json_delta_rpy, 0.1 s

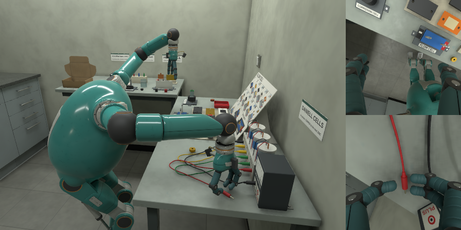R 431 -574 17, 5 -8 -100, 89 45 0, 21, tips 0 -20 130, 12 19 131, -12 18 130. L 438 249 242, -1 0 -100, 0 -100 0, 126, tips 0 75 145, 12 -74 147, -12 -74 147. Base. Camera 123 -1148 535, 21 91 -37, 98 -22 0

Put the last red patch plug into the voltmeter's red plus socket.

{"right": {"position": {"x": 0.6, "y": -0.6, "z": -5.0}}}
